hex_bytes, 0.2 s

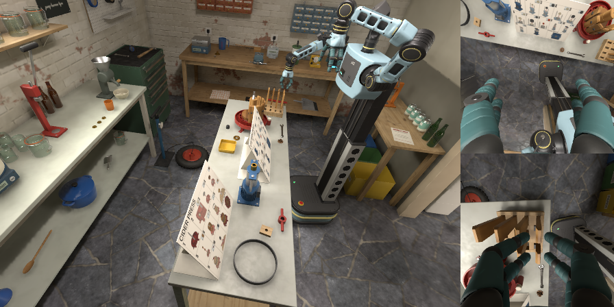R 491 806 1775, 0 100 0, 98 0 -18, 21, tips 19 -19 131, 19 19 131, -19 19 131, -19 -19 131. L 481 376 1092, 0 100 0, -2 0 100, 112, tips 19 66 131, 19 -66 131, -19 -66 131, -19 66 131. Base. Camera 1022, 4 66 75, 100 -6 0

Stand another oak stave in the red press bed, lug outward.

80880082C7FE801813D038008008008008008008008008008008008008117FE805800800800000800800800800800800800800800800800800800800800
